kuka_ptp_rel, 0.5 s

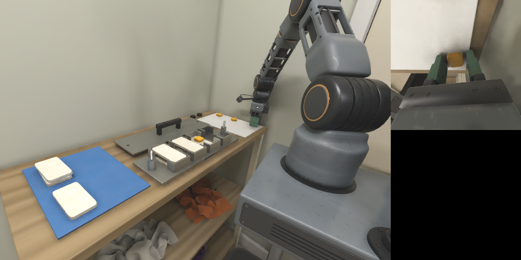R joints 56 37 105 0 37 -61, 315 -374 880, 0 0 -100, 8 -100 0, 41. Torso joints 523. Base. Camera 110 482 1164, 49 -78 -38, -83 -56 7

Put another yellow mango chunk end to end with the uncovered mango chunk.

PTP_REL {A1 -0.01, A2 0.29, A3 -0.09, A4 0.00, A5 -0.13, A6 0.00}
GRIP(25.7)
